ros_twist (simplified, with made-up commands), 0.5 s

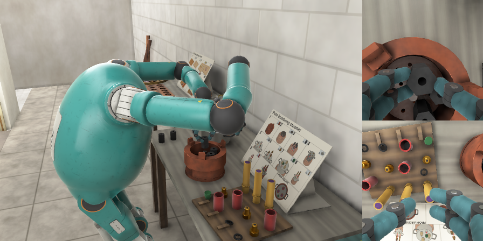R 417 -243 313, 0 2 -100, 0 100 2, 16, tips 0 -17 145, 12 16 146, -12 15 146. L 414 38 157, 14 23 -96, 98 -18 10, 24, tips 0 21 145, 12 -22 147, -12 -18 146. Base. Camera -85 -1190 769, 28 89 -37, 95 -30 -2

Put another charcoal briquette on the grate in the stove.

right_twist: {linear: {x: 0.000, y: 0.000, z: 0.000}, angular: {x: 0.00, y: 0.00, z: 0.00}}
right_gripper: {position: 0.016}
right_thumb: {thumb_x: 0.000, thumb_y: 0.000, thumb_z: 0.000}
right_index: {index_x: 0.000, index_y: 0.000, index_z: 0.000}
right_middle: {middle_x: 0.000, middle_y: 0.000, middle_z: 0.000}
left_twist: {linear: {x: 0.002, y: 0.002, z: -0.068}, angular: {x: -0.02, y: 0.06, z: -0.04}}
left_gripper: {position: 0.009}
left_thumb: {thumb_x: 0.000, thumb_y: 0.000, thumb_z: 0.000}
left_index: {index_x: 0.000, index_y: 0.000, index_z: 0.000}
left_middle: {middle_x: 0.000, middle_y: -0.002, middle_z: 0.000}
cmd_vel: {linear: {x: 0.000, y: 0.000}, angular: {z: 0.000}}
